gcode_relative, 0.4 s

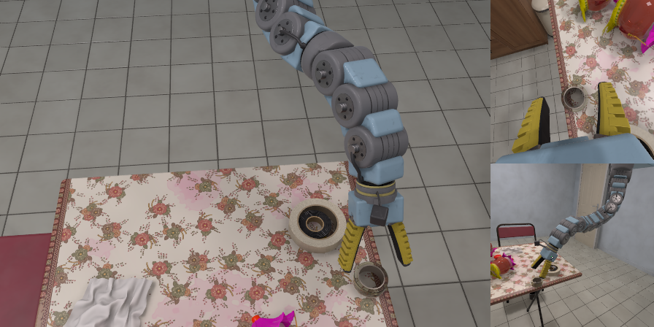R 787 151 70, 56 4 -83, 5 -100 -1, 81. Camera 1173 -103 868, -62 4 -79, 6 100 0

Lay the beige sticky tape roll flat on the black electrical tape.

G91 G1 X2.7 Y1.2 Z-4.3 A-0.2 B0.1 C-0.1 S80.6
